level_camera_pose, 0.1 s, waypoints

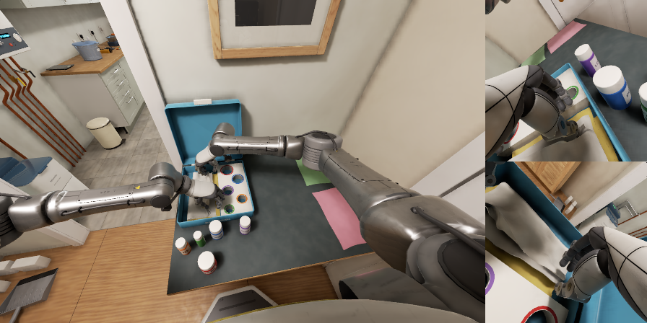R -158 592 507, 7 98 18, -97 11 -20, 29, tips 15 28 134, 25 73 135, 6 73 135, -11 73 131. L -122 593 323, 10 99 2, -98 10 -17, 28, tips 15 -28 134, 24 -73 135, 7 -73 135, -11 -73 131. Base. Head -12 46. Camera 662, 0 72 69, 100 0 0
R460648377507598518403511480029t500500500i500500500m500500500r500500500 L470648331510599502402510483028t500500500i500500500m500500500r500500500 B500500500 E500500

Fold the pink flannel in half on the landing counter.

R463644377504599516402507480030t499499500i500501500m500501500 L471644331507600501402507483029t500500499i500499501 E499500
